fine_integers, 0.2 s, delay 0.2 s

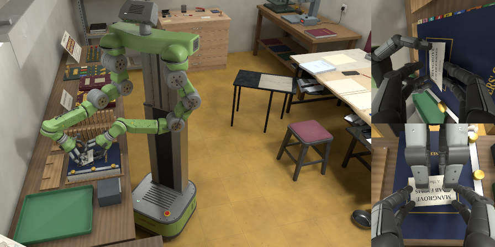R 427 -228 67, -34 39 -86, 75 66 0, 80, tips 18 -48 147, 18 48 146, -18 48 147, -18 -48 147. L 405 -195 75, 50 -58 -64, -42 48 -77, 37, tips 18 27 147, 18 -27 146, -18 -27 147, -18 27 147. Base. Camera 1285 895 1208, -72 -38 -58, -46 89 -1
42676,-22844,6689,-10914,-23949,-2975,8034,1839,-4824,14696,1842,4810,14637,-1842,4825,14696,-1842,-4793,14717,40464,-19467,7537,-9157,24421,-11373,3731,1838,2679,14651,1842,-2651,14650,-1842,-2697,14680,-1842,2683,14662,0,0,0

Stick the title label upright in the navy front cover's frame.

42917,-23167,6705,-11237,-23909,-3033,8044,1839,-4774,14679,1842,4757,14637,-1842,4849,14698,-1842,-4793,14616,40456,-19464,7531,-9165,24425,-11347,3734,1838,2667,14637,1842,-2677,14621,-1842,-2791,14684,-1842,2756,14667,-2,1,0
